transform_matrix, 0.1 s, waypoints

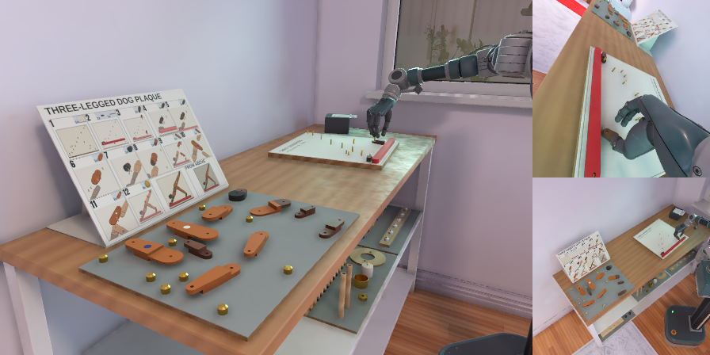R 150 -645 62, 1 0 -100, 94 33 1, 26, tips 15 26 124, 24 67 125, 7 67 125, -10 40 66, -21 39 59. Base. Camera 987 685 368, -26 -92 -31, -96 28 0
matrix: -0.333 0.943 0.009 0.150 0.943 0.333 -0.004 -0.645 -0.006 0.007 -1.000 0.062; gripper: 0.026; thumb: 0.015 0.026 0.124; index: 0.024 0.067 0.125; middle: 0.007 0.067 0.125; ring: -0.010 0.040 0.066; little: -0.021 0.039 0.059
base: 0.000 0.000 0.000

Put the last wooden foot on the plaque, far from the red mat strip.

matrix: -0.225 0.974 0.010 0.186 0.974 0.225 -0.003 -0.608 -0.006 0.009 -1.000 0.082; ring: -0.010 0.041 0.065
